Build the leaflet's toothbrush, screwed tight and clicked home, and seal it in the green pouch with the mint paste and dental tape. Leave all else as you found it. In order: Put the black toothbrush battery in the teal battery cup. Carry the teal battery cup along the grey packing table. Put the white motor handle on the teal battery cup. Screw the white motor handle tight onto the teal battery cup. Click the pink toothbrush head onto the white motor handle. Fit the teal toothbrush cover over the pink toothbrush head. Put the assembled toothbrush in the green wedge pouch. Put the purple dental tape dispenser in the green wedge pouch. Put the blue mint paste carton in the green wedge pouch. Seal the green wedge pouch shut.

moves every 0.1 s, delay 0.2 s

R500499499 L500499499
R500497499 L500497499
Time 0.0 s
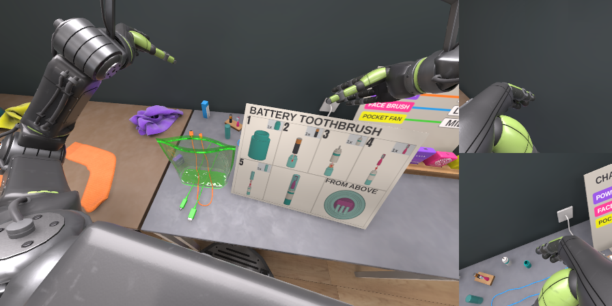C552 R569555340431566530559527576096t515488623i521606624m504606625r487607622l472604602e621568261 L452539371547551572574521436096t515512623i521394624m504394625r487393622l472396602e391568301

R500491499e500492500 L500491499e500492500
R500484499e500484499 L501483498e500484500
R501477499e500478500 L500477498e500478500
R501473498e500477502 L500473499e502478503
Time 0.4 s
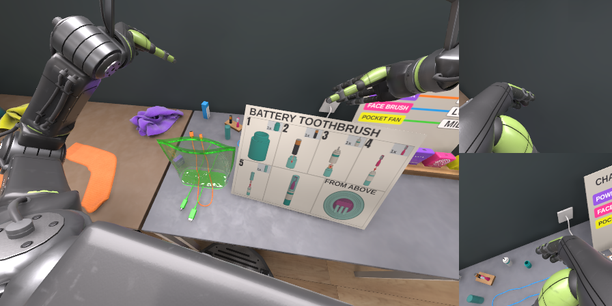C552 R569555340431566530559527576096t515488623i521606624m504606625r487607622l472604602e621569261 L452539372547551572574521436096t515512623i521394624m504394625r487393622l472396602e391569301

R500475498e499478502 L500475499e502480503
R500477499e500479501 L501477499e501480501
R500480499e500480500 L500479499e500480500
R500481499e500481500 L500480498e500481499
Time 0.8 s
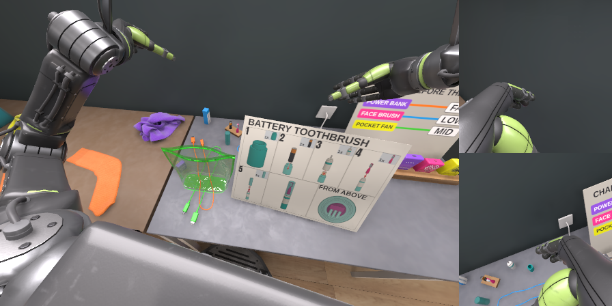C552 R569553340431566530559527576096t515488623i521606624m504606625r487607622l472604602e621567262 L452537371547551572574521436096t515512623i521394624m504394625r487393622l472396602e392567302

R500479498e500480500 L500479498e500480499
R500477498e500479500 L500477498e500478500
R500479499e500480500 L500479499e500480500
R500484499e500483498 L500484499e499482498
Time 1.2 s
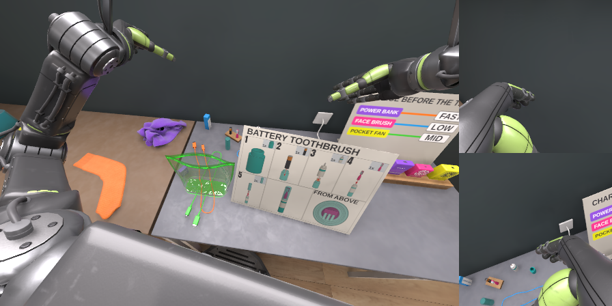C552 R569553340431566530559527576096t515488623i521606624m504606625r487607622l472604602e621569261 L452538371547551572574521436096t515512623i521394624m504394625r487393622l472396602e392569302

R501491499e500490498 L501491499e498488497
hold
hold
R500498498
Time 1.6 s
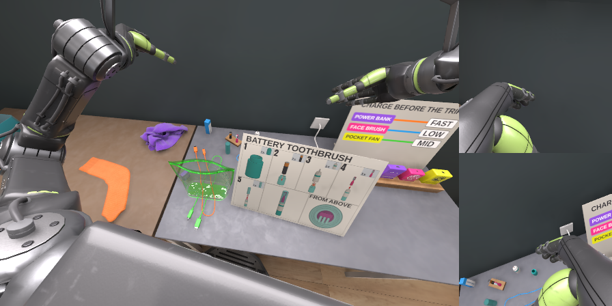C552 R569555340431566530559527576096t515488623i521606624m504606625r487607622l472604602e621568261 L452540371547551572574521436096t515512623i521394624m504394625r487393622l472396602e391568300

hold
hold
hold
R497498498500500502500
R493497498500499506500e500500500
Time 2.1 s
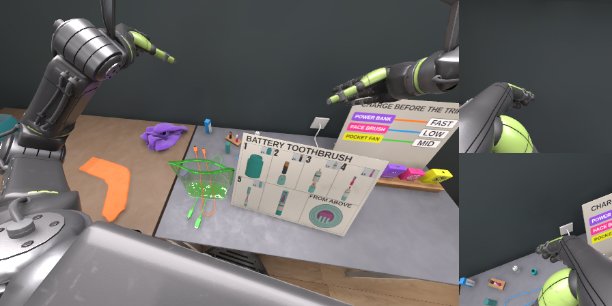C552 R569555340431566530559527576096t515488623i521606624m504606625r487607622l472604602e621568261 L452540371547551572574521436096t515512623i521394624m504394625r487393622l472396602e391568301

R490496497500499509500e502500497
R487494496499499513500e501500498
R483491495498498517500e501499498 L500498498
R480489494497498520500e502501496
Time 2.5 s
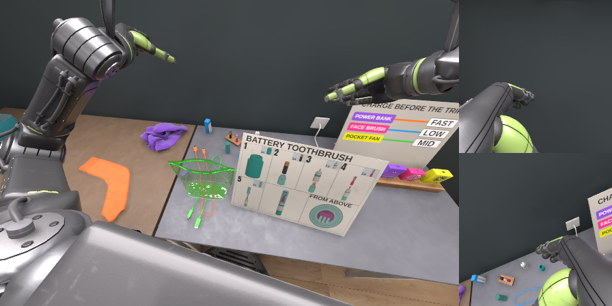C552 R565554339425559529555533577096t515488623i521606624m504606625r487607622l472604602e622568260 L452539371547551572574521436096t515512623i521394624m504394625r487393622l472396602e391568301

R478486493495498524500e502501496
R478482491493498528500e503500495
R479478490491499532500e503501494
R480474489489499535500e503502493
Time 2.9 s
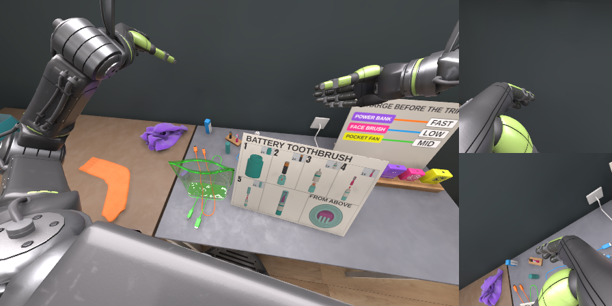C552 R555548337408532524538554575096t515488623i521606624m504606625r487607622l472604602e622569258 L452539371547551572574521436096t515512623i521394624m504394625r487393622l472396602e391568301

R483471489486499538500e503501493
R488467490482499541500e504501492
R495464492479499544500e504502491
R503462494476498546500e503502492
